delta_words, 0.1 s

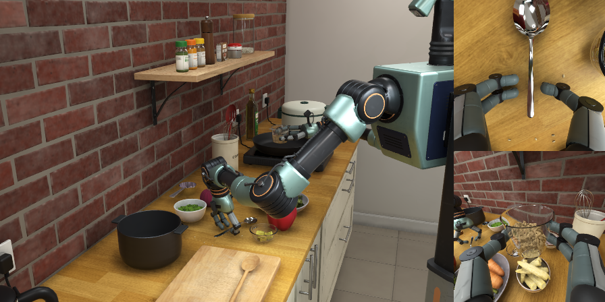R 205 487 1784, -99 14 -8, -8 0 100, 57, tips 0 -38 146, 12 37 147, -12 35 147. L -6 711 1415, 17 97 15, 56 2 -83, 31, tips 0 25 130, 12 -23 131, -12 -23 131. Camera 1615, -1 29 96, 100 2 0

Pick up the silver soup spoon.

R right 0 close 15t500514498i500488498m500488498 L up 2 tipaway 0 open 1t500500500i500501500m500501500
